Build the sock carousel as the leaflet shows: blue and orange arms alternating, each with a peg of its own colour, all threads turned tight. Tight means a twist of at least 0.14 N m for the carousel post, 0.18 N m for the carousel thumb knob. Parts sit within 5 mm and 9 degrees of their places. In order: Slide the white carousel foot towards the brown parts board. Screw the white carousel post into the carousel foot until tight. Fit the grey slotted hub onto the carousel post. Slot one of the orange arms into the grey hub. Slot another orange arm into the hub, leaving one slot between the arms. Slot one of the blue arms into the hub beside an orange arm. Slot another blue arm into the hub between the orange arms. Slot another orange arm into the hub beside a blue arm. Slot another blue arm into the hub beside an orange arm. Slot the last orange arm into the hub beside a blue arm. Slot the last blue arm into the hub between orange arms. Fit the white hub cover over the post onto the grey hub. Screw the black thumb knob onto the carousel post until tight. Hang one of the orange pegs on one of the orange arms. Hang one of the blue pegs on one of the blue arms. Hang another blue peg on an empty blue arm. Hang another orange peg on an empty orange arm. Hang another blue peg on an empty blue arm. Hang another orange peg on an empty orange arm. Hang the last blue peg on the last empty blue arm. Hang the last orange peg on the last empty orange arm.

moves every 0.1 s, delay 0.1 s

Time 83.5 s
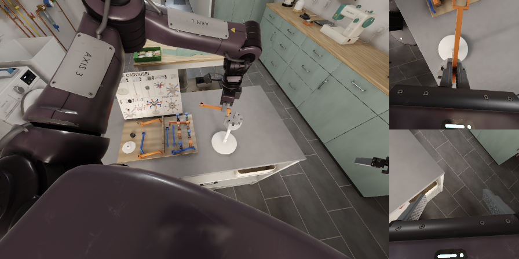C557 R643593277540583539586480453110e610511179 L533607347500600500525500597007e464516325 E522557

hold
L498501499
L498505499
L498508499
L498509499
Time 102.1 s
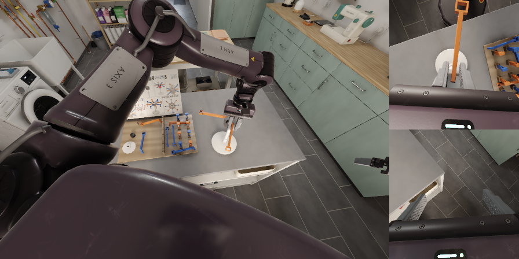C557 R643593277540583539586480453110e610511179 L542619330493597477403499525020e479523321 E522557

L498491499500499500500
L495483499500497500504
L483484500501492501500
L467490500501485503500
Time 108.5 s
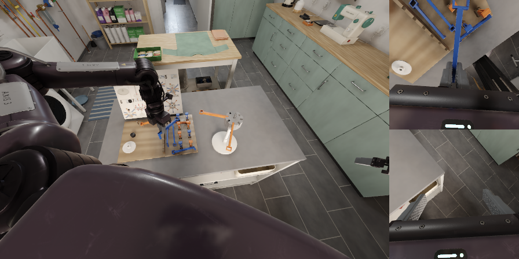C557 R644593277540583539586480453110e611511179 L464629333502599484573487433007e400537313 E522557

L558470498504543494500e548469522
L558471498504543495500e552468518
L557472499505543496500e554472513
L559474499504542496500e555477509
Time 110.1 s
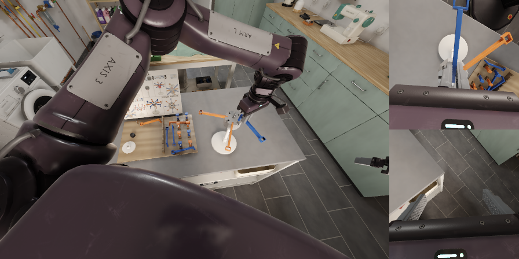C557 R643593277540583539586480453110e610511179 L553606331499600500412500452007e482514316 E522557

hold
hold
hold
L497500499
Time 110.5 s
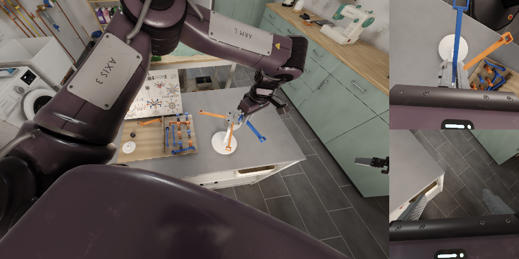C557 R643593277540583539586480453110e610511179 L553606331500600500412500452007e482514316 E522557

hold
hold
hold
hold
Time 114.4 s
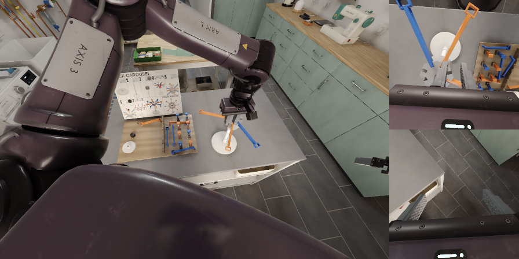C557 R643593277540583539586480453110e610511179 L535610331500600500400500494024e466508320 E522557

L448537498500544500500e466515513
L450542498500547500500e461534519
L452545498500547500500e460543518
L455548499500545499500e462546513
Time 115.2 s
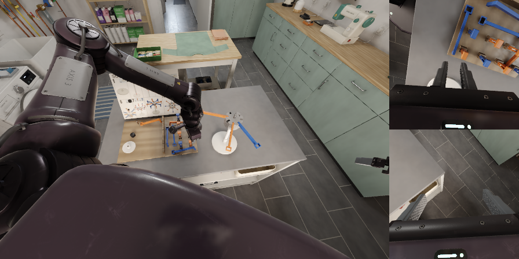C557 R643593277540583539586480453110e611511179 L495647330500600500466500594024e433535329 E522557

L487523499500511500500e492519498
L494512500e496510499
L497504499500502500500e498507499
Le500502500
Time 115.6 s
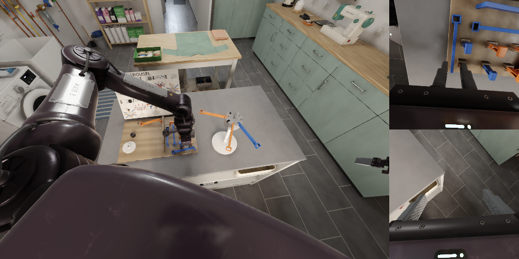C557 R644593277540583539586480453110e611511179 L488658330500600500484500599024e427545328 E522557

hold
hold
hold
L500510498
L501522497
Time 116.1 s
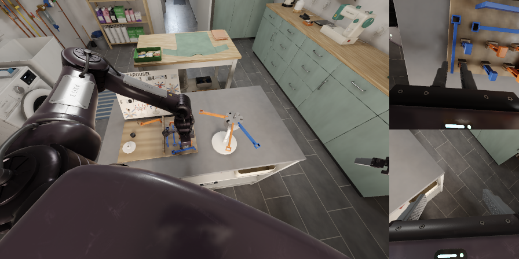C557 R644593277540583539586480453110e611511179 L488658330500600500485500599024e427546328 E522557

L500529498
L499530499
L499523499
L499513499501500500476
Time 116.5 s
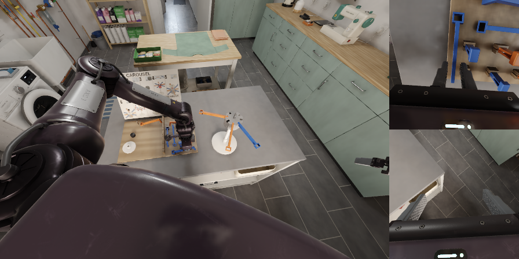C557 R644593277540583539586480453110e611511179 L488672329500600500485500599024e432554329 E522557

L499506499
hold
hold
hold
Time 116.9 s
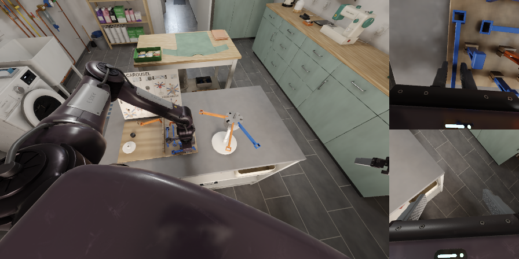C557 R644593277540583539586480453110e611511179 L489674329500600501485499599024e432555329 E522557

hold
hold
hold
hold
L499490500
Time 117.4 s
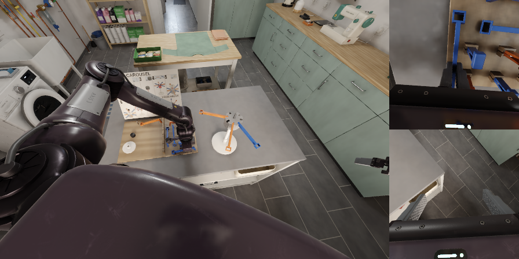C557 R644593277540583539586480453110e611511179 L489674329500600500485500599007e432555329 E522557

L500478500499499500500
L505462500499497501500
L511449500498495503500e507473504
L515442501498493505500
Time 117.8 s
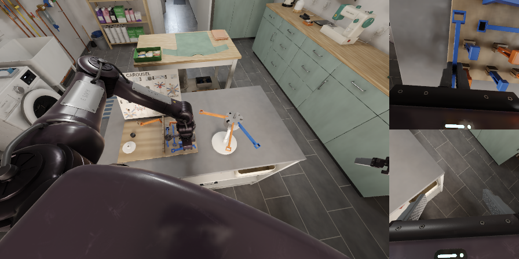C557 R644593277540583539586480453110e611512179 L491661329499600499482501598007e432547329 E522557

L517440502498492506500
L520439502497492506500e523468502
L521440502497491506500e533454499
L525443502498491506500e541446494
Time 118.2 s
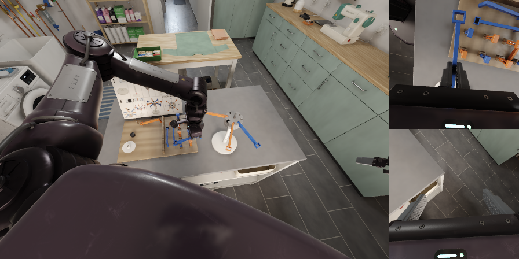C557 R644592277540583539586480453110e610511179 L498638330492600496472502596007e437536330 E522557

L530446503498491506500e546450488
L537453505498492506500e552460484
L542460506499493506500e557470480
L542472506499494504500e556481479
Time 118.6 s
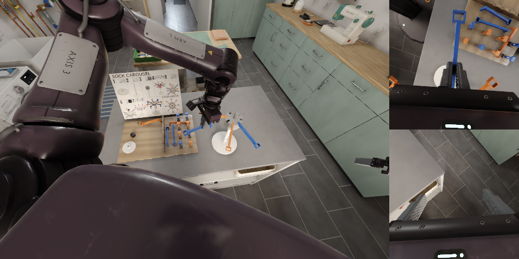C557 R644593277540583539586480453110e611511179 L512615332484598491459501591007e456515325 E522557

L538483505499496503500e550491479
L527491504500498501500e536498485
L515497502501499500500
L504499501500499500500
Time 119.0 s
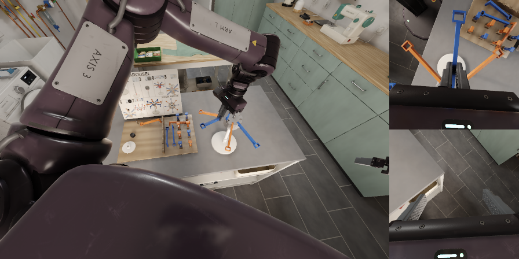C557 R643593277540583539586480453110e610511179 L528606335479597489453500588007e476509317 E522557

L499500499
L498500499
hold
hold
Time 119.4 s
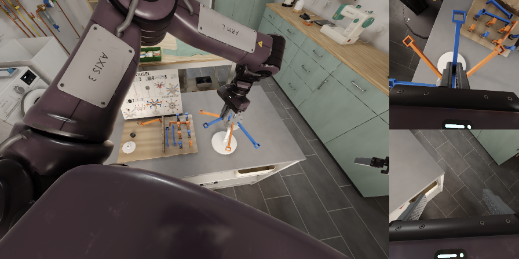C557 R643593277540583539586480453110e610511179 L530606335479597489452500588007e479510316 E522557

L499503499
L498508499500499500500
L498510499
L498508499
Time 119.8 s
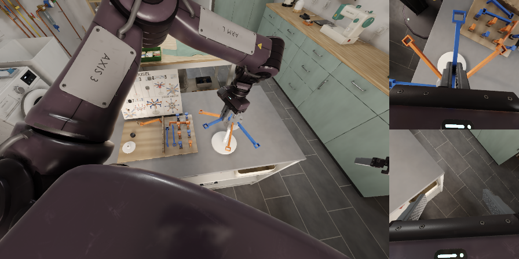C557 R643593277540583539586480453110e610511179 L530609335479597488452500588007e479512317 E522557

L498505499
hold
hold
hold
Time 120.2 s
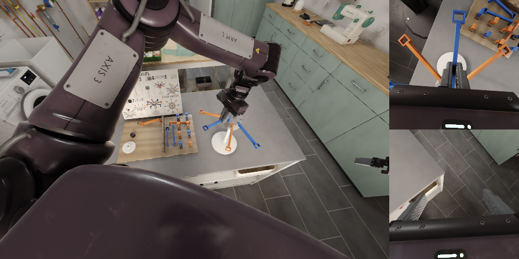C557 R643593277540583539586480453110e610511179 L530610335479597488452500587007e479512317 E522557

L499503500
L499507500
L499511499
L498512499
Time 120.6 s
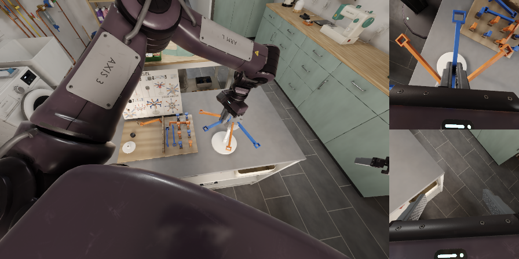C557 R643593277540583539586480453110e610511179 L530613335479597488452500587007e480514318 E522557

L498512499
L498511499
L498509499
L498506499
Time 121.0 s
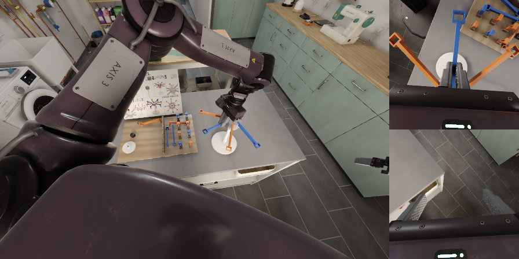C557 R643593277540583539586480453110e610511179 L530619335479597488452500588007e480517319 E522557

hold
L498500499
hold
hold
L498499499500500500513
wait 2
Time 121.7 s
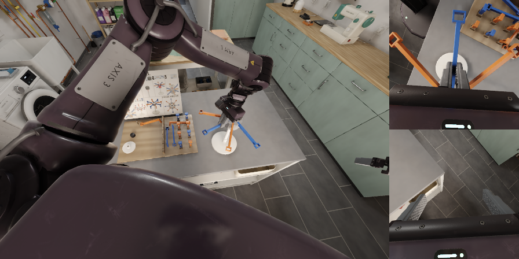C557 R643593277540583539586480453110e610511179 L530619335479597488452500587007e480518319 E522557

hold
hold
hold
L498494500
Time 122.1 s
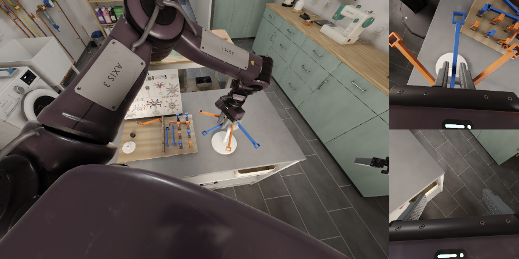C557 R643593277540583539586480453110e610511179 L530619335479597488452500587020e480518319 E522557

L498485500
L488480504501501499504
L469480511501502497500
L453486519500503495500
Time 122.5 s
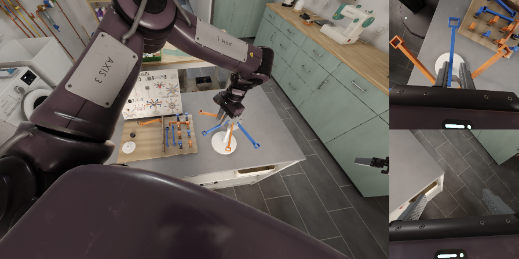C557 R643593277540583539586481453110e610511179 L526613337480597490453499588020e477514319 E522557

L443495524501504494500
L439504525501505494500
L441512525501505493500e440510508
L445519524502506492500e438523507
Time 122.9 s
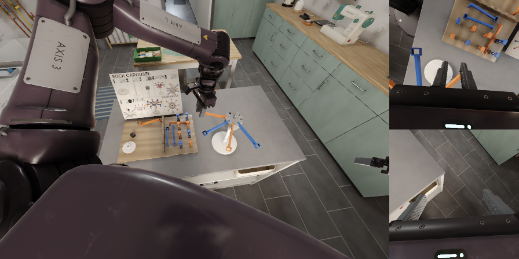C557 R643593277540583539586480453110e611511179 L503612347488599492459503591024e453509323 E522557

L446525523502506492500e439532504
L447528523502506492500e443537499
L447531523503507492500e446539493
L447534522503507492500e452538488
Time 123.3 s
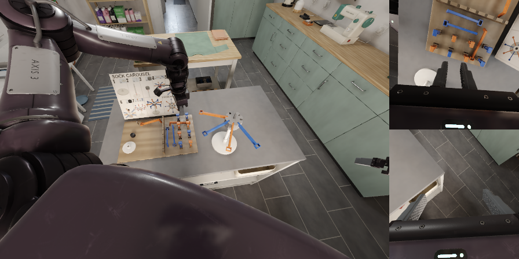C557 R644593277540583539586480453110e611511179 L477626359502600496469505595024e419527323 E522557

L449535522503506492500e462531486
L451535522504506492500e471526486
L452536522504507492500e478524488
L452537521504506493500e484522491
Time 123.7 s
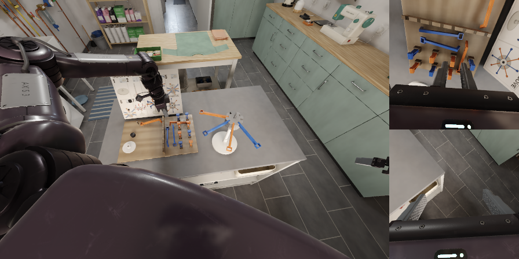C557 R644593277540583539586480453110e611511179 L455642370514599500479503598024e404539317 E522557

L453538520504505493500e491522494
L456535518503504494500e498521498
L462530516503503496500
L472523513502502497500
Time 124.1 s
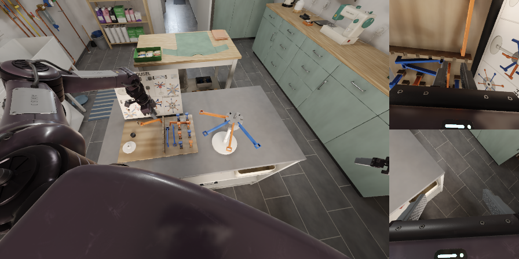C557 R644593277540583539586480453110e611511179 L435658379523597503486501599024e403548315 E522557

L482515507
L491507503501501500500
hold
hold
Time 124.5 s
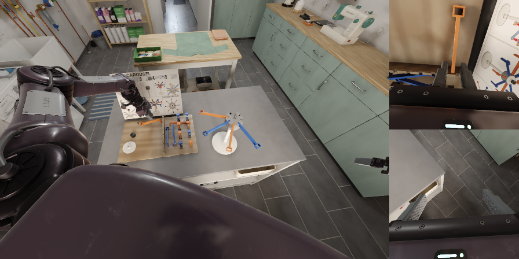C557 R644593277540583539586480453110e611511179 L430663381524597503488500599024e404551316 E522557

hold
hold
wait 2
L502499499
hold
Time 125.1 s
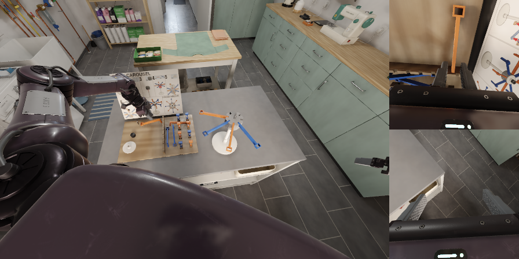C557 R644593277540583539586480453110e611511179 L430663381524597503487500599024e404551316 E522557

hold
hold
L504506499
L507514500
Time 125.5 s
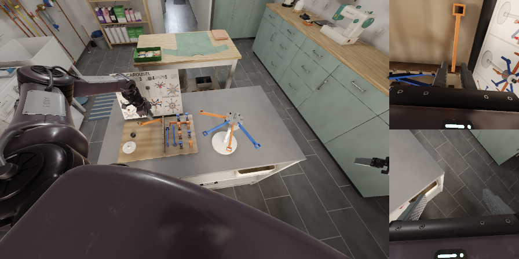C557 R644593277540583539586480453110e611511179 L431663381524597503487500599024e404551316 E522557

L505521500
L502523499
L500518499
L499510499500500500476
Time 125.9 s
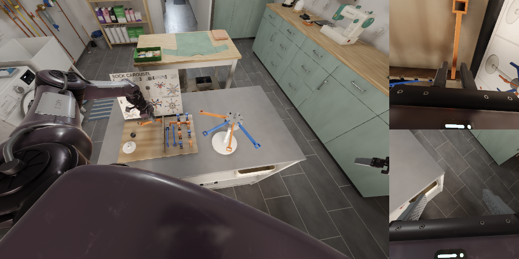C557 R644593277540583539586480453110e611511179 L433672381524597503487500599024e410557319 E522557

hold
L499501498
hold
hold
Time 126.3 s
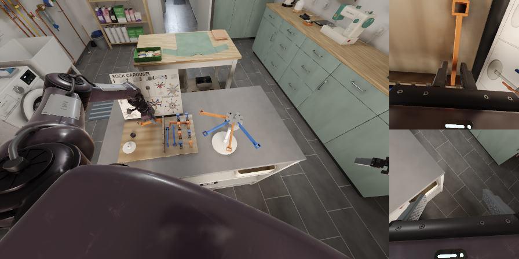C557 R644593277540583539586480453110e611511179 L433674381524597503487500599021e410558319 E522557

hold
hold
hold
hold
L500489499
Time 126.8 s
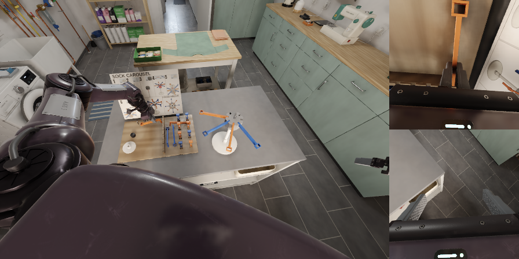C557 R644593277540583539586480453110e611511179 L433674381524597503487500599007e410558319 E522557

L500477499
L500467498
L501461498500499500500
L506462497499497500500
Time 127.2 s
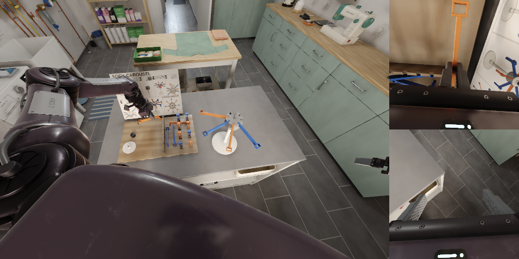C557 R644593277540583539586480453110e611511179 L433661381524597504487500599008e404550316 E522557

L514466494498494500500
L529466490497487501500
L542463486495481501500
L549462483494476501500
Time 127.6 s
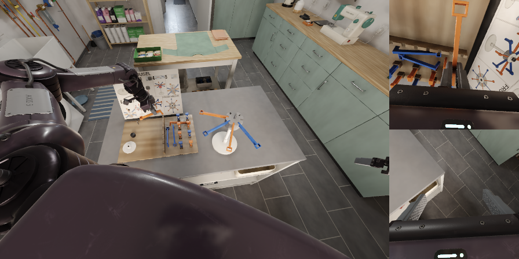C557 R644593277540583539586480453110e611511179 L442648378523597504472503596007e401545314 E522557

L551463482493473502500e509489507
L552464482493470502500e514489511
L553466483493467502500e518491514
L553467482493465502500e526491517
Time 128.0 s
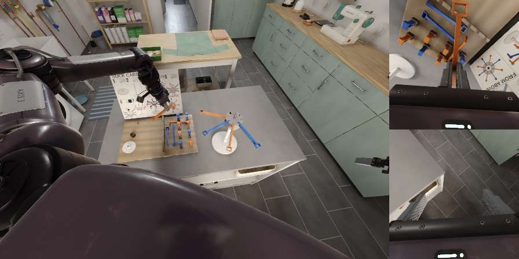C557 R644593277540583539586480453110e611511179 L465631371519598503434510575007e403540316 E522557

L553468482493463502500
L553469482493461502500e537485519
L554470481493460503500e544473518
L554470481494460503500e549466514
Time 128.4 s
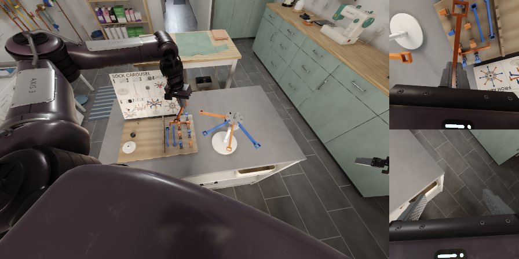C557 R644593277540583539586480453110e611511179 L492616362513599502402512518007e420532325 E522557

L554472481495460503500e552467509
L555473481496460503500e557467504
L555474481496461503500e559471499
L556476481497462502500e561477495
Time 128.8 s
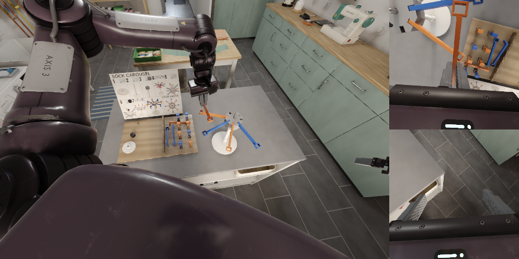C557 R643593277540583539586480453110e610511179 L516604354507600501409507459007e444517326 E522557

L557480480498464502500e563481490
L557483480498466502500e565484484
L557487480498468502500e565493480
L554495481499473502500e562501477
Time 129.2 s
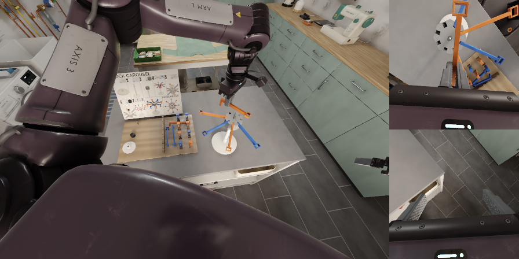C557 R643593277540583539586480453110e610511179 L539597347503600501437502422007e464511322 E522557

L548504483500478501500e558511478
L539514486500482501500e547521482
L528522490500486501500e537526486
L515521495500491500500e525521491
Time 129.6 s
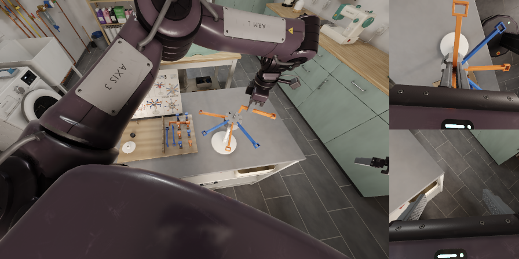C557 R643593277540583539586480453110e610511179 L561602340499600500467500405007e491518312 E522557

L504516497500495500500
L498508498
L497501499501499499500
hold
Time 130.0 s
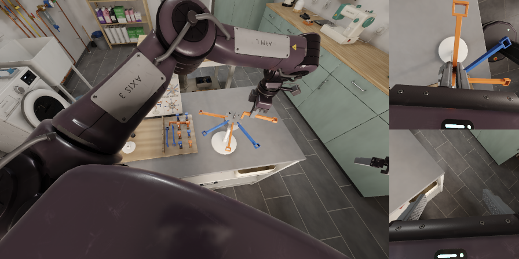C557 R643593277540583539586480453110e610511179 L562607339499600500472500404007e493521311 E522557

L498499499500500500500
hold
hold
L498500499
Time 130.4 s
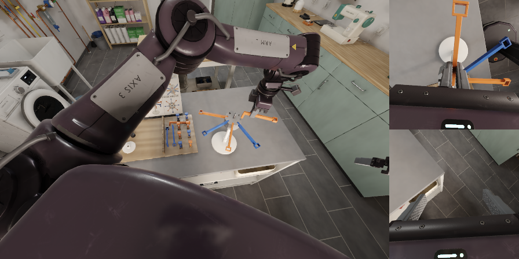C557 R643593277540583539586480453110e610511179 L563607339499600501472500404007e493521312 E522557

hold
L496499499
L495499499
hold
hold
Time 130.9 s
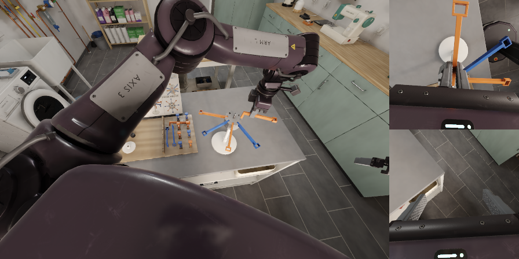C557 R643593277540583539586480453110e610511179 L562607339499600500472500404007e493521312 E522557

L498500498
L497502498
L497504499
L497505499
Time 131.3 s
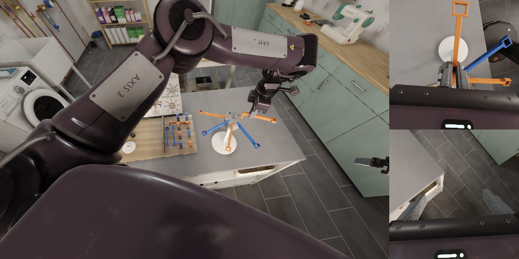C557 R643593277540583539586480453110e610511179 L562608339499600501472500404007e492521312 E522557

L498505499
L498506499
L498506499
L497506498
